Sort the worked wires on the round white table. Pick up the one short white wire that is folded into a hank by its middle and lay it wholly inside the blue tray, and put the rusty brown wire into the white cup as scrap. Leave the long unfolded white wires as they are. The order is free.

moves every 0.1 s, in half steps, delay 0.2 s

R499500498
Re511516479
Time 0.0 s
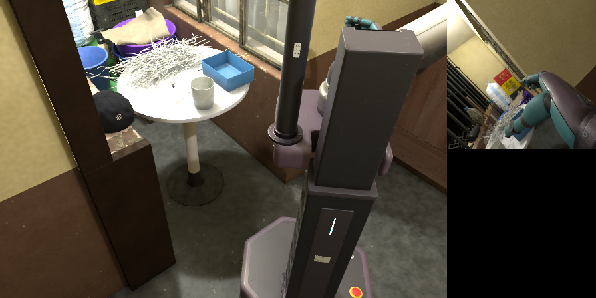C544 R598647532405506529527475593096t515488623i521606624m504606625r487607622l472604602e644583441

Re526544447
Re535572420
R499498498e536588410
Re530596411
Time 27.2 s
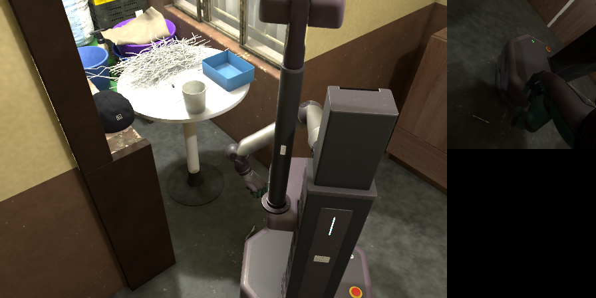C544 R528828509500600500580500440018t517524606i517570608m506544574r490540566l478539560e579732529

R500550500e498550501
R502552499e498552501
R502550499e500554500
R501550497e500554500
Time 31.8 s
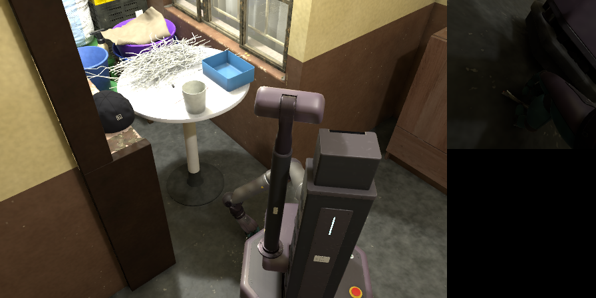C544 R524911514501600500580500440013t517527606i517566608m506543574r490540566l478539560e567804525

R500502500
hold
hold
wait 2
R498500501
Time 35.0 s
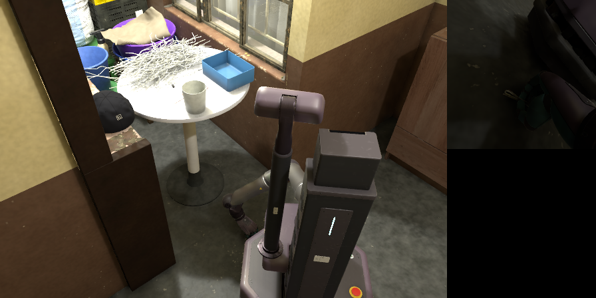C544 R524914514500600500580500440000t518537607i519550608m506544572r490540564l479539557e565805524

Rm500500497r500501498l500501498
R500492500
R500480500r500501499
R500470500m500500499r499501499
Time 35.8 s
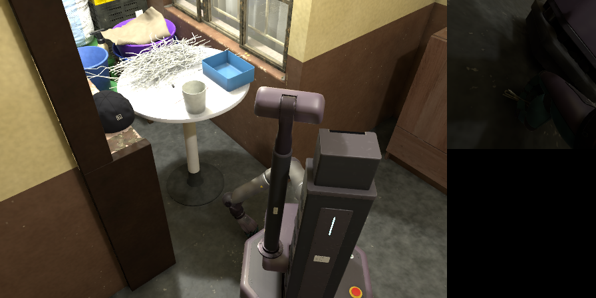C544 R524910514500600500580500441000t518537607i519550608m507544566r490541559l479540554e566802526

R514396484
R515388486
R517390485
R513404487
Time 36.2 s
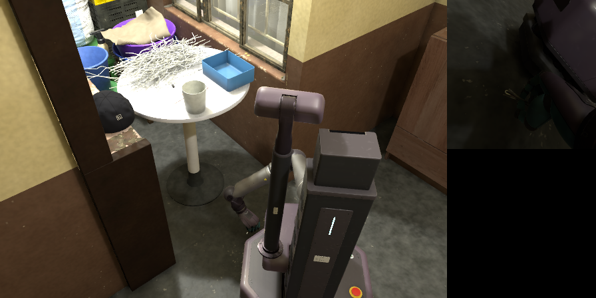C544 R525895512500600500580500440000t518537607i519550608m507544566r490541559l478540554e572793529

R512424488e529462506
R508450493e518476503
R504474495
R502490499
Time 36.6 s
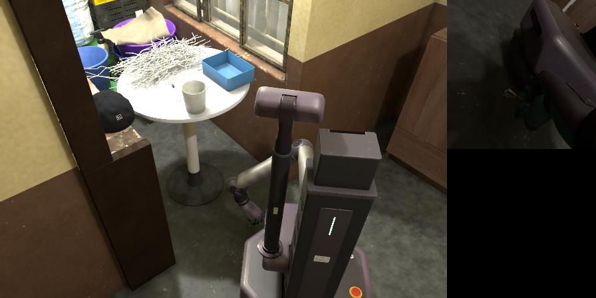C544 R528878510500600500580500440000t518537607i519550608m507544566r490541559l478540554e578782532

hold
hold
hold
R500498500
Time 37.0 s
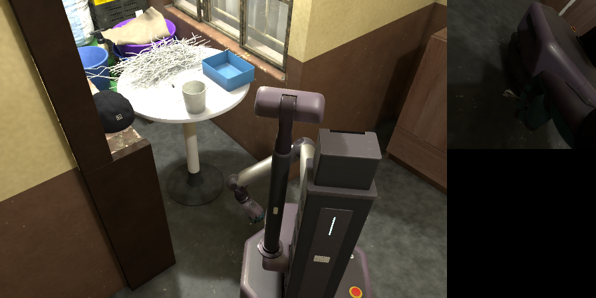C544 R528875510500600500580500440000t518537607i519550608m507544566r490541559l478540554e579780532

R500494500
R500486500e500488500
R500478500e502480499
R500470500e500470500
R500464500e500464500
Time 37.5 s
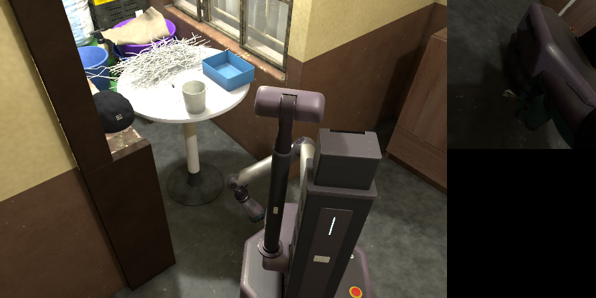C544 R528873510500600500580500440000t518537607i519550608m507544566r490541559l478540554e579780532

R499456498e500458500
R499446498e502450499
R502442499e503444501
R502438499e503444501
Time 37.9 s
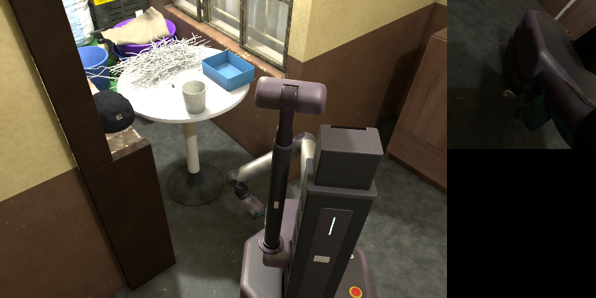C544 R528866510500600500580500440000t518537607i519550608m507544566r490541559l478540554e579774532

R502442499e503446501
R500446500e500450500
R500450500e500450500
R500448500e500448500
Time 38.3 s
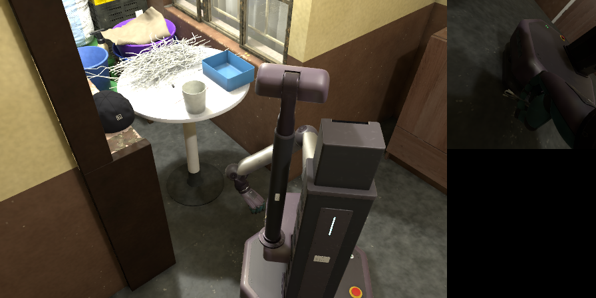C544 R528856510500600500580500440000t518537607i519550608m507544566r490541559l478540554e580764532

R500448500e500448500
R500446500e500448500
R502446499e500448500
R502448499e500448500
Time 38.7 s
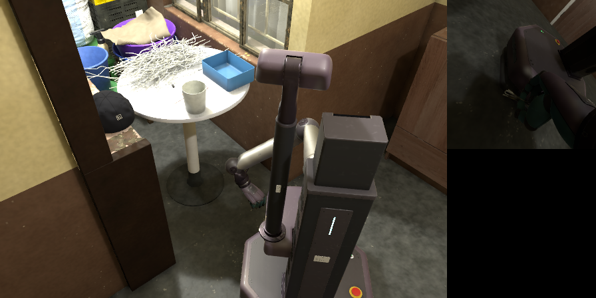C544 R528846510500600500580500440000t518537607i519550608m507544566r490541559l478540554e580754532

R502448499e500448500
R500446500e500448500
R499448498e500448500
R499446498e500448500
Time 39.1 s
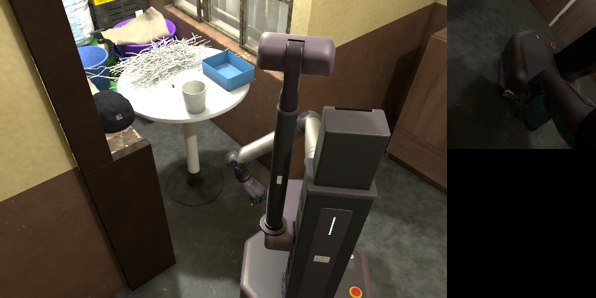C544 R528837510500600500580500440000t518537607i519550608m507544566r490541559l478540554e580745532

R502448499e500448500
R500446500e500448500
R502448499e500448500
R500446500e500448500
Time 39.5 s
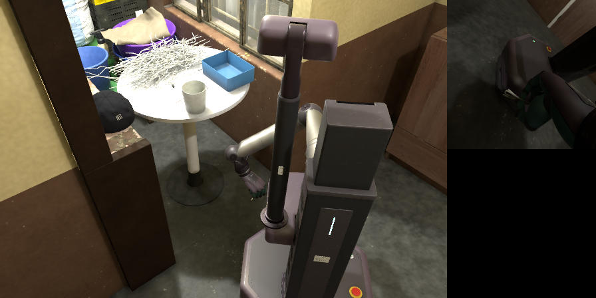C544 R528828510500600500580500440000t518537607i519550608m507544566r490541559l478540554e580735532

R502448499e500448500
R500446500e500448500
R502448499e500448500
R499446498e500448500
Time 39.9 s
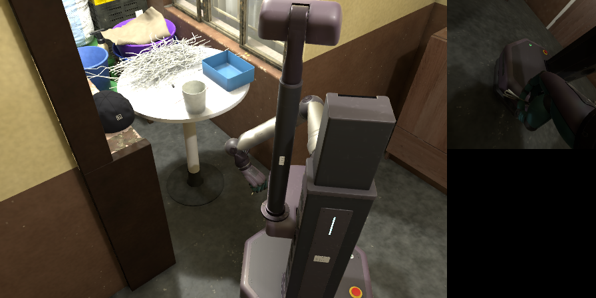C544 R528818510500600500580500440000t518537607i519550608m507544566r490541559l478540554e580726532

R501446497e500446500
R499444498e500446500
R502446499e500446500
R500444500e500446500
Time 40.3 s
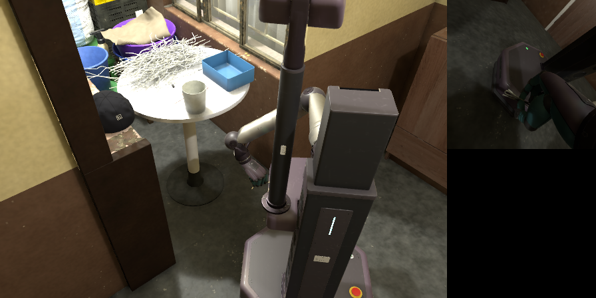C544 R528809510500600500580500440000t518537607i519550608m507544566r490541559l478540554e580716532

R502446499e500446500
R500444500e500446500
R502446499e500446500
R502444499e500446500
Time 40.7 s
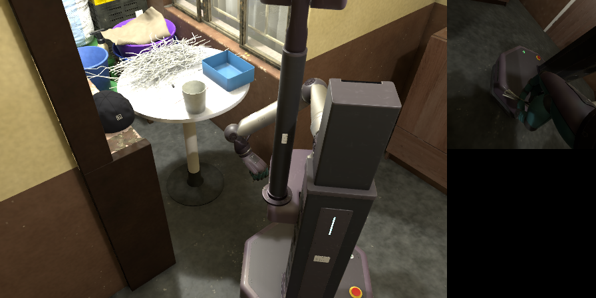C544 R528799510500600500580500440000t518537607i519550608m507544566r490541559l478540554e580707532

R502446499e500446500
R500444500e500446500
R499444498e500446500
R501444497e500446500
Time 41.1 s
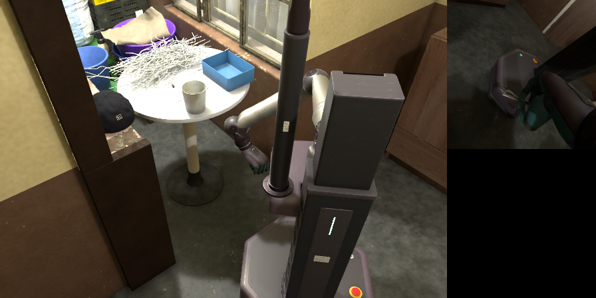C544 R528789510500600500580500440000t518537607i519550608m507544566r490541559l478540554e580697532

R501450497e500448500
R502456499e499454498
R500464500e497462499
R502472499e500470500
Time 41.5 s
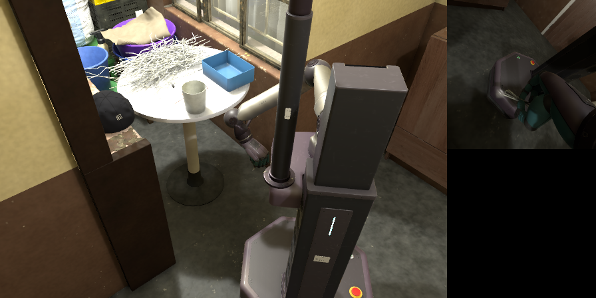C544 R528780510500600500580500440000t518537607i519550608m507544566r490541559l478540554e580687532

R502480499e500480500
R502486499
hold
hold
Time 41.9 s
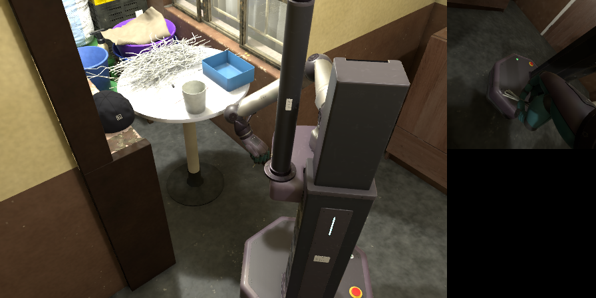C544 R528775510500600500580500440000t518537607i519550608m507544566r490541559l478540554e579681532

hold
R501494497
R501484497e500486500
R499468498e500470500
R500454500e500454500
R502442499e500444500
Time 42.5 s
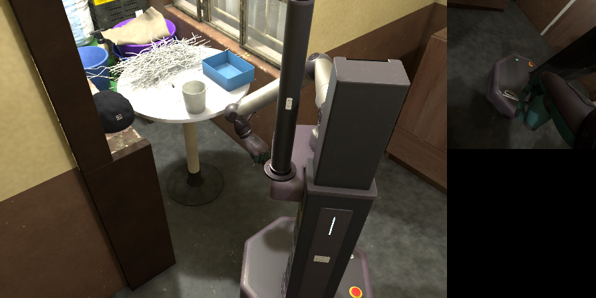C544 R528774510500600500580500440000t518537607i519550608m507544566r490541559l478540554e580680532

R502434499e503440501
R502438499e503442501
R502442499e500446500
R501448497e500448500
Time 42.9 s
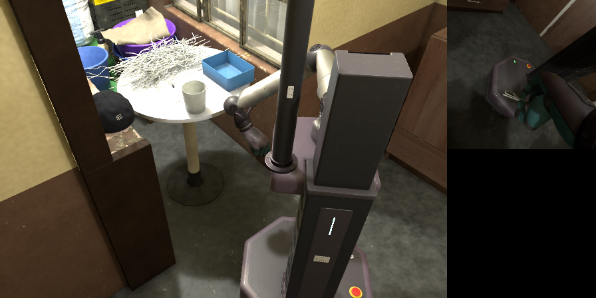C544 R528764510500600500580500440000t518537607i519550608m507544566r490541559l478540554e580671532

R501446497e500446500
R501446497e500446500
R502444499e500446500
R502444499e500446500
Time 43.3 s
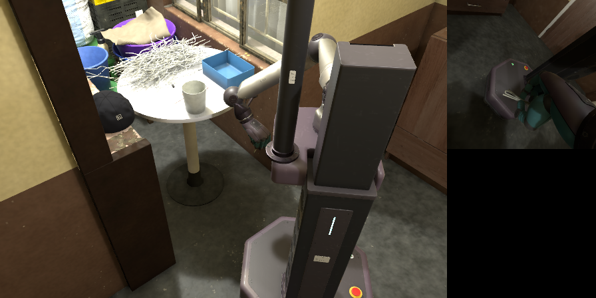C544 R528754510500600500580500440000t518537607i519550608m507544566r490541559l478540554e580661532

R502448499e500448500
R502456499e497454499
R502470499e497466499
hold
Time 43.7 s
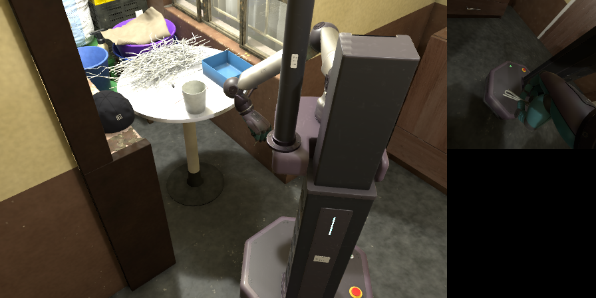C544 R528745510500600500580500440000t518537607i519550608m507544566r490541559l478540554e580651532

hold
hold
hold
R497474507500492500500
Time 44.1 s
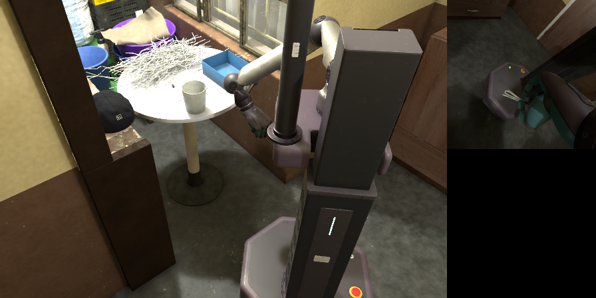C544 R528741510500600500580500440000t518537607i519550608m507544566r490541559l478540554e579647532

R494448518500480500500
R490420530500468500500
R489406535500462500500
R486400539500458500500
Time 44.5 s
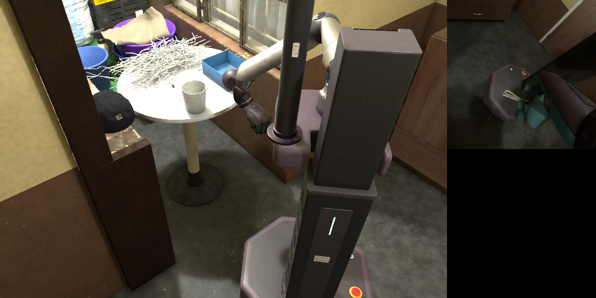C544 R527736512500600500584500446000t518537607i519550608m507544566r490541559l478540554e579644532

R486402542500456500500e477406497
R484412547500456500500e470400493
R484424554500456500500e464398487
R484440562500456500500e468422486
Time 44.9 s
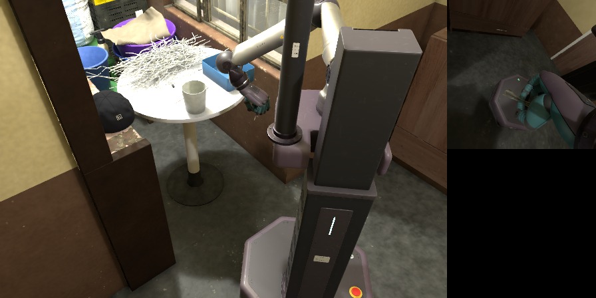C544 R525718519500600500595500470000t518537607i519550608m507544566r490541559l478540554e576631533

R482452567502456499500e477448488
R481466572502456499500
R480476578502456499500
R477486582500456500500
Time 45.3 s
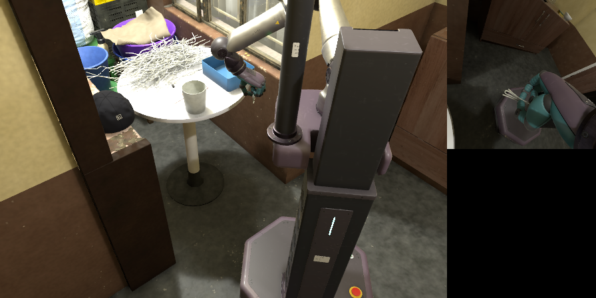C544 R521708531500600500600500498000t518537606i519550608m507544566r490541559l478540554e571616531

R477492585500456500500
R476496587501456502500
R479496588503456501500
R479496588503456501500
